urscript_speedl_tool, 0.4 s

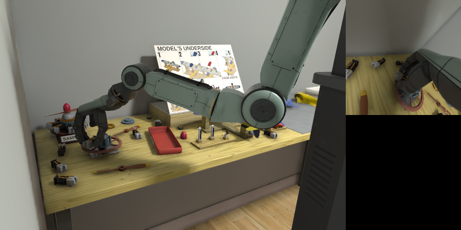R -252 334 748, -16 99 0, -92 -14 37, 25, tips 20 34 148, 30 79 150, 8 77 149, -14 52 67. Camera 1196, 1 31 95, 100 -2 0

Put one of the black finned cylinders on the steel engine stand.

speedl(in_tool([-0.003, 0.008, -0.027, -0.04, 0.03, 0.01]), a=5)
rq_move(197)
set_thumb([0.000, 0.000, 0.000])
set_index([0.003, 0.000, 0.000])
set_middle([0.000, 0.006, 0.003])
set_ring([0.000, -0.005, 0.023])
